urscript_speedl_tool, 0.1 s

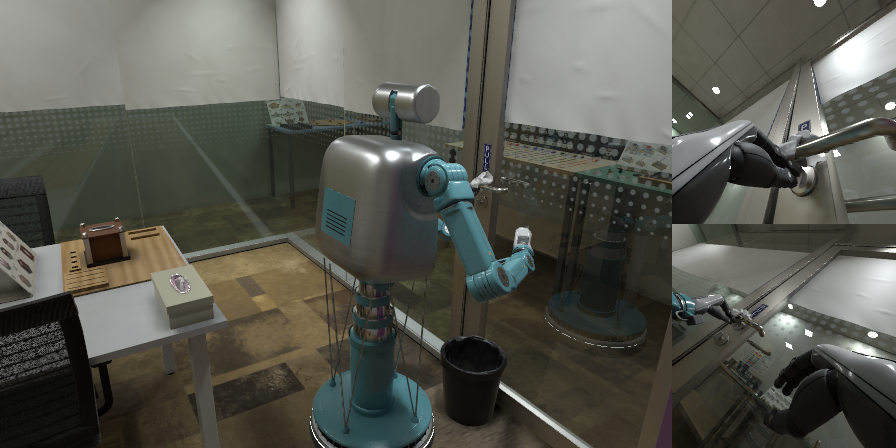R 649 645 1581, 38 50 78, 22 -86 45, 30, tips 15 24 124, 24 69 126, 7 70 125. L 569 540 1907, 85 -23 48, 39 88 -28, 0, tips 13 -43 125, 22 -48 125, 3 -48 126. Base. Camera 1517, -1 34 94, 100 2 0

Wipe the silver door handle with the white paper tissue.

speedl(in_tool([0.000, 0.000, 0.000, 0.00, 0.00, 0.00]), a=5) # right
rq_move(175) # right
set_thumb([0.000, 0.000, 0.000]) # right
set_index([0.000, 0.000, 0.000]) # right
set_middle([0.000, 0.000, 0.000]) # right
speedl(in_tool([0.012, 0.011, -0.072, -0.03, -0.04, 0.25]), a=5) # left
rq_move(255) # left
set_thumb([0.000, 0.000, 0.000]) # left
set_index([0.000, 0.000, 0.000]) # left
set_middle([0.000, 0.000, 0.000]) # left
set_base([0.000, 0.000, 0.00])
